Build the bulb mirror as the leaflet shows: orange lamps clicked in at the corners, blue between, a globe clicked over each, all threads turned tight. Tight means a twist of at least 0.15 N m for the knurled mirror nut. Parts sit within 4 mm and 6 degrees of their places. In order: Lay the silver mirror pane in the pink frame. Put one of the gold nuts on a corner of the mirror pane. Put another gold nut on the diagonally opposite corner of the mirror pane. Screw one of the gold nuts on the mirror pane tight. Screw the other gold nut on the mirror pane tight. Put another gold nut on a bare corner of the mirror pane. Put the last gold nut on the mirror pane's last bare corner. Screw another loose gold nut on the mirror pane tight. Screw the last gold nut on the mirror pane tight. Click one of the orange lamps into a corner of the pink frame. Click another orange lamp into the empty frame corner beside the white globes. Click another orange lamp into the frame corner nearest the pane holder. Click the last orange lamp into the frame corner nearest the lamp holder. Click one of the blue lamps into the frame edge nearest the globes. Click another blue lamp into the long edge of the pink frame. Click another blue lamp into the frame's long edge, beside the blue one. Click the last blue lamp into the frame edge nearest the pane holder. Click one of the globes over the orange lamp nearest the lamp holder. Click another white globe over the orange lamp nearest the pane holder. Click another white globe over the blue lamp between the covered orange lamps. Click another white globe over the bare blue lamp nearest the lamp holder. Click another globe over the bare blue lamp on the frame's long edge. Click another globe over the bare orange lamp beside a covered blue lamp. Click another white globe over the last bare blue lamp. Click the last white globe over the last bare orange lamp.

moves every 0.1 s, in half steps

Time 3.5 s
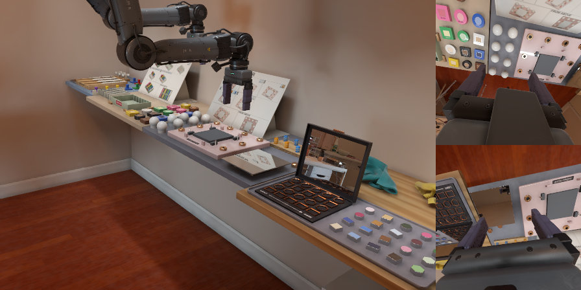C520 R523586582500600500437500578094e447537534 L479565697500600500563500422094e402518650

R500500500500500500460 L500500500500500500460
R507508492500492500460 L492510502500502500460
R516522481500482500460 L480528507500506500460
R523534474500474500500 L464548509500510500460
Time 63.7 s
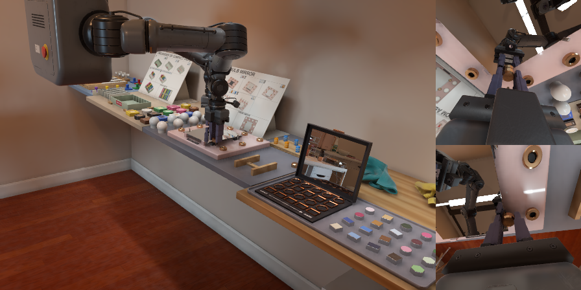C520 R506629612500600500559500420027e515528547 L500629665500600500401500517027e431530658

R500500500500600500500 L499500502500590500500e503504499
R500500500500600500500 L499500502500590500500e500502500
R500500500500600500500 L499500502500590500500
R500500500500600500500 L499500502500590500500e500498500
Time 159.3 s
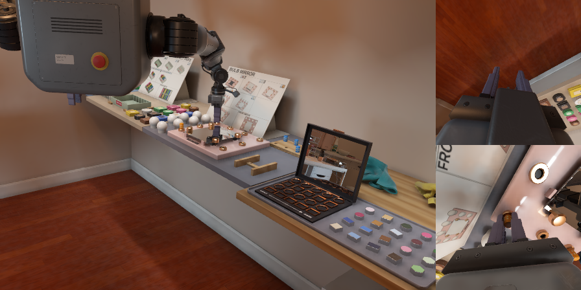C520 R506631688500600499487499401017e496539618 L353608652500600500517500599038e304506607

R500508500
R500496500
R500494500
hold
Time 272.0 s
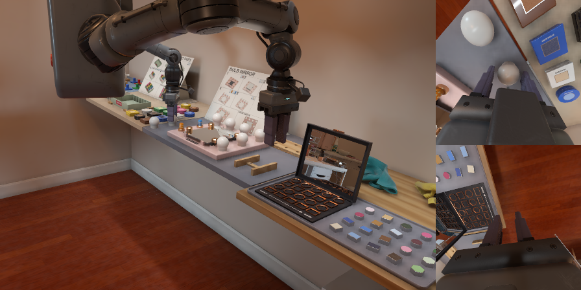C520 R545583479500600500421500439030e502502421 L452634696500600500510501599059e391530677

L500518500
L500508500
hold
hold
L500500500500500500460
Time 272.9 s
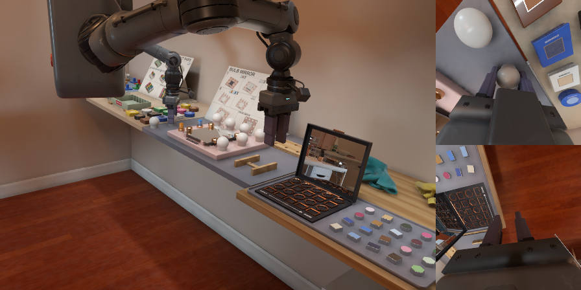C520 R545583479500600500421500439030e502502421 L452637696500600500510500599046e392530677

L500500500500500500490
L511494493500500500490
L530482481500500500490
L551468465
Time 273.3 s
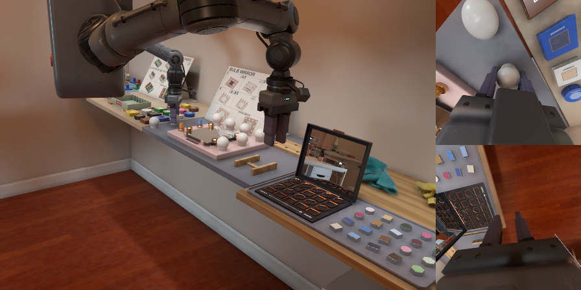C520 R545583479500600500421500439030e502502421 L457634693500600500510500599046e394530678

L568458452
L578454447
L582452444
L577454446e565476497
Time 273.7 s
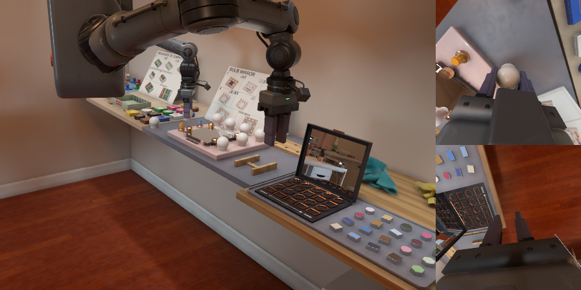C520 R545583479500600500421500439030e502502421 L474624681500600500510500599046e405528678

L570460449
L562472458
L550490467
L531500479
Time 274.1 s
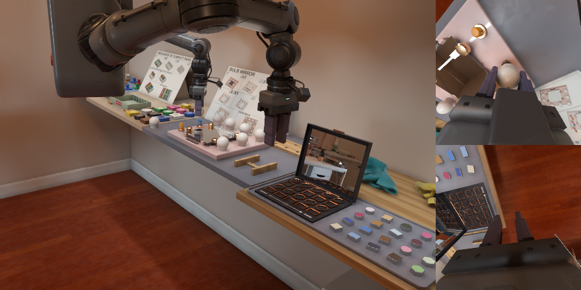C520 R545583479500600500421500439030e502502421 L487619672500600500510500599046e418524677

L513502489
hold
L499500502
hold
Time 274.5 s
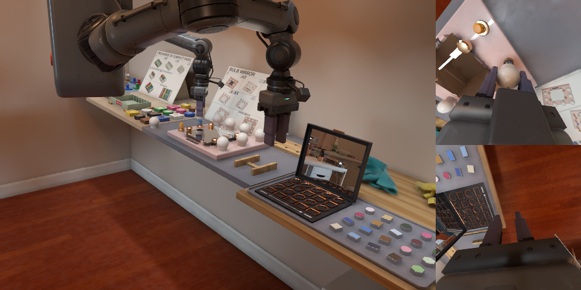C520 R545583479500600500421500439030e502502421 L487619672500600500510500599046e419524676

L499512502
L499532502
L499546502
L500546500
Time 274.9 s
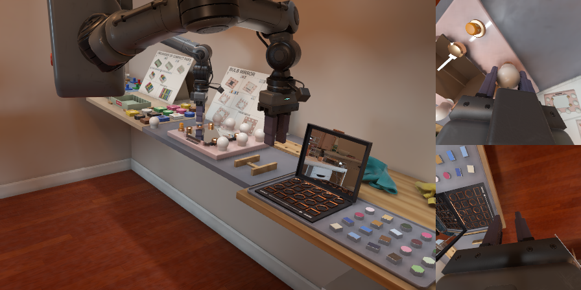C520 R545583479500600500421500439030e502502421 L487627672500600499510501599046e421526676

L500540500
L500536500
L499524502
L497522501
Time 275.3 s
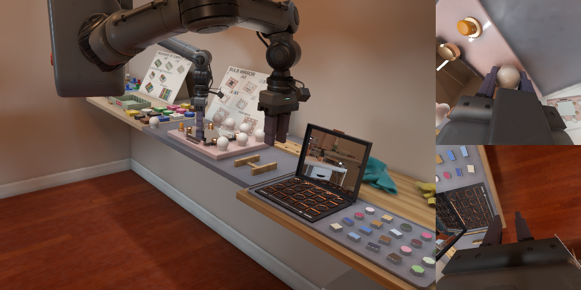C520 R545583479500600500421500439030e502502421 L488631672500600499510501600047e422529676

L497512501
L499498502
L499494502
L499492502
hold
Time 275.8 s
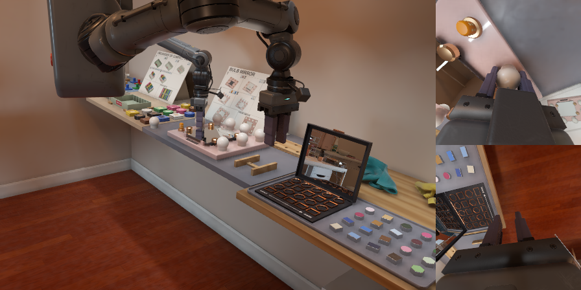C520 R545583479500600500421500439030e502502421 L487632672500600499510501599046e422529676

hold
L499492502502500501510
hold
hold
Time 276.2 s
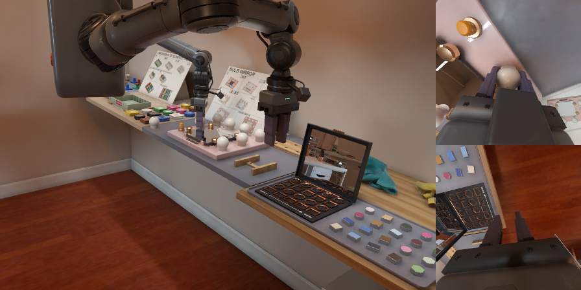C520 R545583479500600500421500439030e502502421 L487631672500600500510500600051e422529676

hold
hold
hold
L500488500
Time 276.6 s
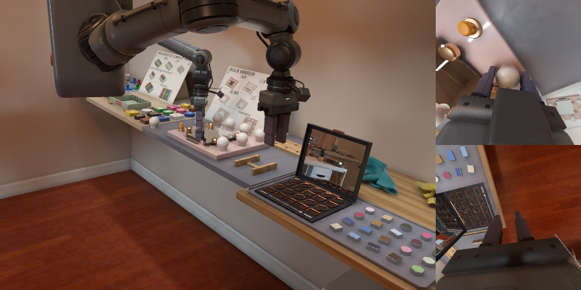C520 R545583479500600500421500439030e502502421 L487630672500600500510500599056e422529676

L500466500
L495442501500500500503
L486424503
L463432508500500500500
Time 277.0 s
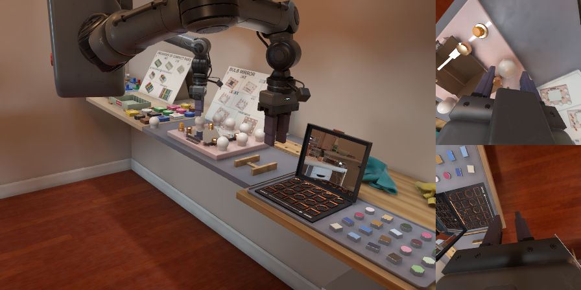C520 R545583479500600500421500439030e502502421 L485617673500600500510500599059e417525677

L433458514
L410484518
L403496519
L403500519
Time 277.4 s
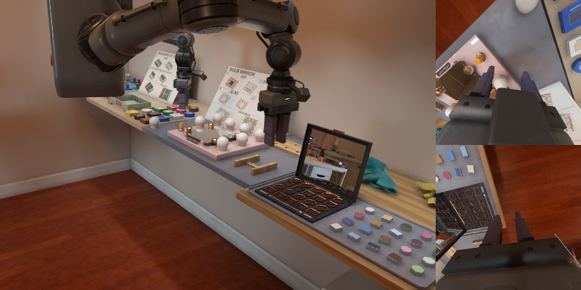C520 R545583479500600500421500439030e502502421 L465613677500600500510500599059e398525678

L404500520
L403502519
L403504519
L407514519
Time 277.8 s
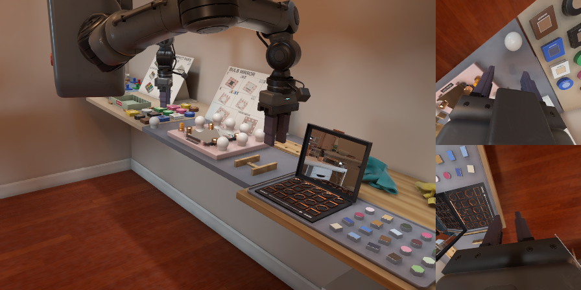C520 R545583479500600500421500439030e502502421 L443613681500600500510500599059e376529674

Re500502500 L415534517e429502471
L436546513e453490481
L467548508e483494490
L491536504
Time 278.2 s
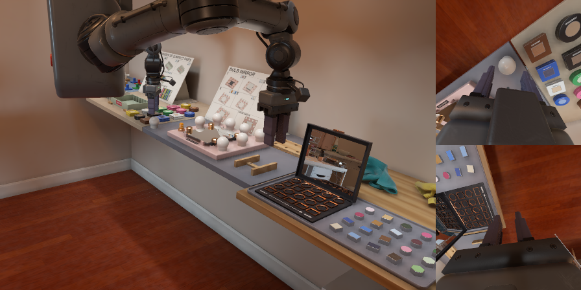C520 R544583479500600500421500439030e502502421 L432623684500600500510500599059e365529670

hold
hold
L500500500
hold
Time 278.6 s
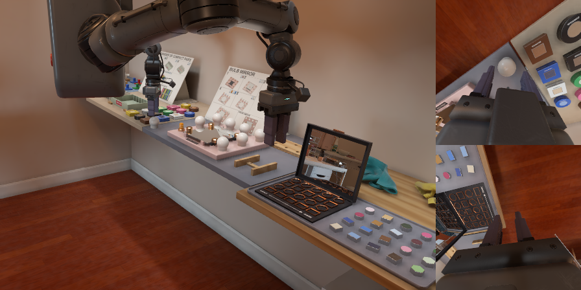C520 R545583479500600500421500439030e502502421 L432624684500600500510500599059e365529670

L502510497
L506526494
L506540494
L504546498
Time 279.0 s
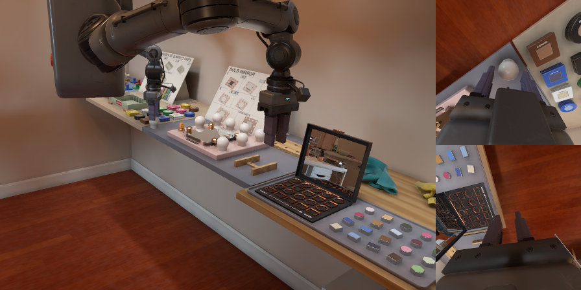C520 R545583479500600500421500439030e502502421 L433631683500600500510500599059e368529671

L500540500
L500530500
L500520500
hold
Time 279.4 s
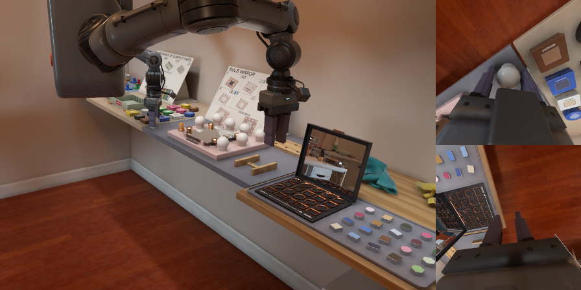C520 R545583479500600500421500439030e502502421 L433637683500600500510500599059e371530672

hold
L500498500500500500460
L500500500500500500460
L500500500500500500460
hold
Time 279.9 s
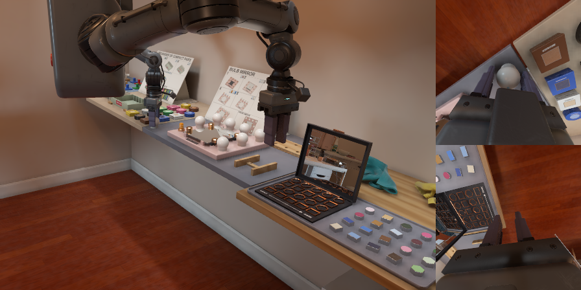C520 R545583479500600500421500439030e502502421 L433637683500600500510500599051e371530672

L500500500500500500460
L500500500500500500490
L501498498500500500490
L514490488500500500490
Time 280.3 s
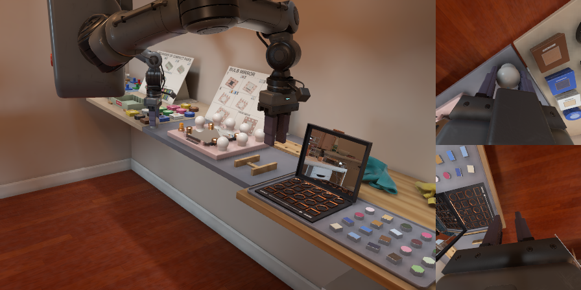C520 R545583479500600500421500439030e502502421 L433636683500600500510500599047e371530672

L530482476
L549472464
L560464454
L566460448
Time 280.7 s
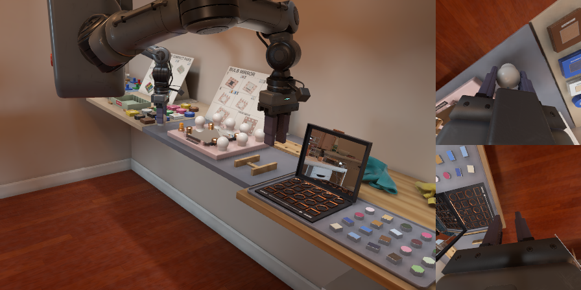C520 R545583479500600500421500439030e502502421 L443631675500600500510500599047e377530674

L566460448
L565462450
L565464450
L561466453
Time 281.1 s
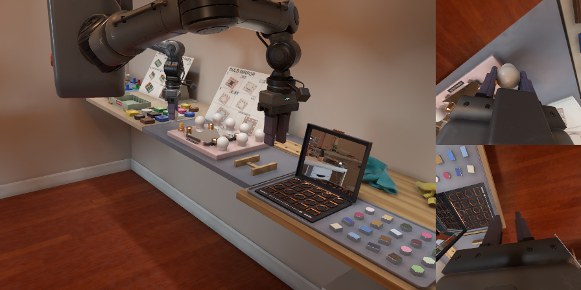C520 R545583479500600500421500439030e502502421 L459621662500600500510500599047e390530677

L555474458e560492508
L543488467e551490505
L530500476
L515506486
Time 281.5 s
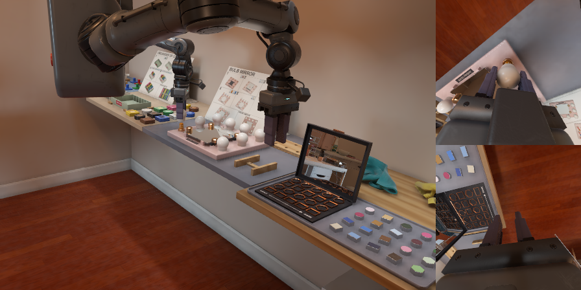C520 R545583479500600500421500439030e502502421 L468619655500600500510500599047e402529678

hold
hold
hold
L501522503
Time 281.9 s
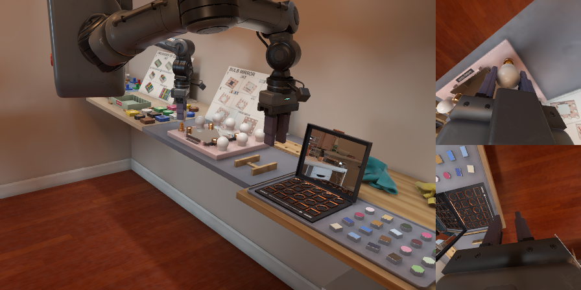C520 R545583479500600500421500439030e502502421 L468620655500600500510500599047e402529678

L501542503
L500548500
L500544500
L500538500
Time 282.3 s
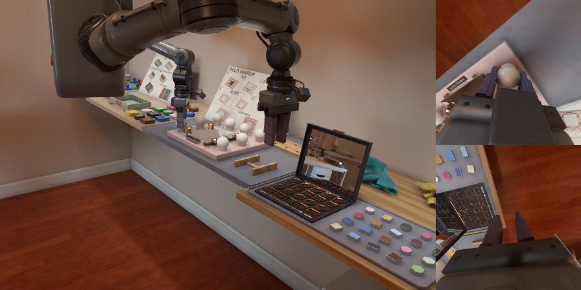C520 R545583479500600500421500439030e502502421 L468630656500600500510500599047e405532678

L500530500
L500522500
hold
L499506502501500498500
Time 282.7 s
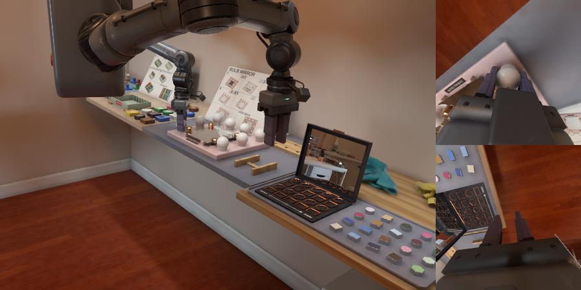C520 R545583479500600500421500439030e502502421 L468632656500600500510500599047e405532678

L499496502
L499494502
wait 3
L499492502500500500510
L499492502500500500509
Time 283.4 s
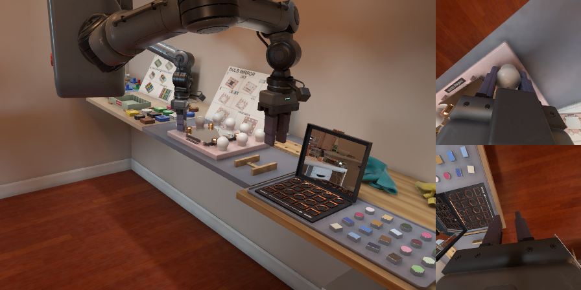C520 R545583479500600500421500439030e502502421 L468632656501600500510500599047e404532678

hold
hold
hold
hold
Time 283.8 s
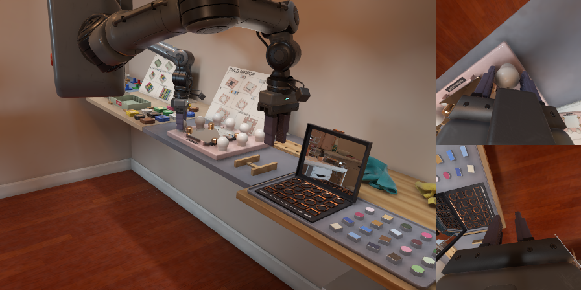C520 R545583479500600500421500439030e502502421 L468631656501600500510500599056e404532678

L500490500
L500470500
L500448500
L500426500
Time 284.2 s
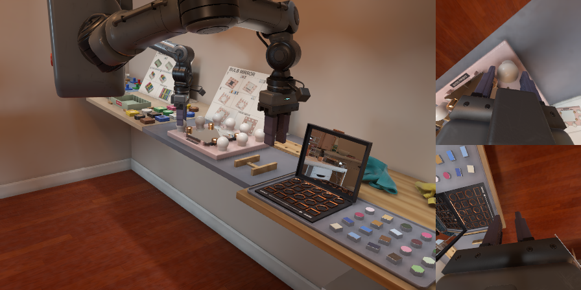C520 R545583479500600500421500439030e502502421 L468624656501600500510500599056e402531678

L500422500
L500436500
Re500502500 L500446500e498476499
Re500502500 L500450500e501464498
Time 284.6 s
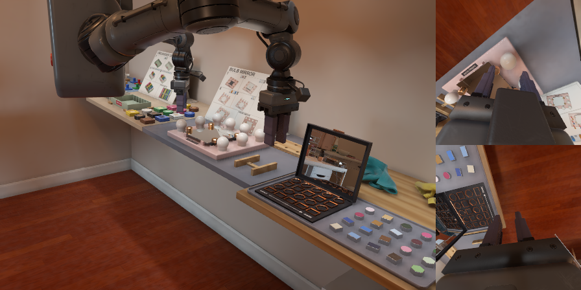C520 R545583479500600500421500439030e502502421 L468610656501600500510500599056e400526678

L500452500e499460497
L500460500e499464497
L500478500e501482498
Le500494500
